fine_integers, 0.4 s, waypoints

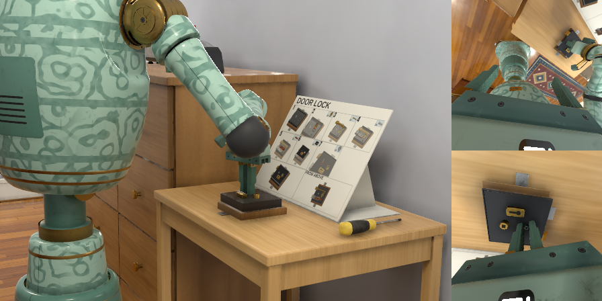R 332 -311 852, 0 0 -100, 19 98 0, 12. L 331 -19 1143, -12 -16 -98, -16 -97 18, 110. Base. Camera -1076 -1072 1237, 85 50 -18, 51 -86 1
33191,-31063,85192,-2999,-31250,46,1199,33057,-1868,114290,29551,-2549,-1571,11000,0,0,0

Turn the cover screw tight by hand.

33185,-31056,85236,10587,-29579,12,0,33012,-1859,114378,29553,-2548,-1573,11000,1,-1,-1
